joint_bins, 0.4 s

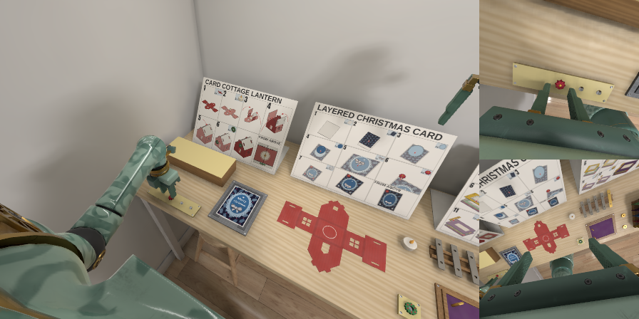R joints 90 -17 42 44 55 164 100, 604 -215 418, 0 0 -100, -17 -99 0, 110. L joints 8 29 13 88 70 -123 30, 367 472 45, -1 0 -100, 0 -100 0, 34. Torso joints 441. Base. Head 29 46. Camera 106 39 659, 61 33 -72, 48 -88 0

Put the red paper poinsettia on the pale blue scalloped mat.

128 128 128 128 128 128 128 255 129 127 125 120 119 141 119 79 128 128 128 128 128 128
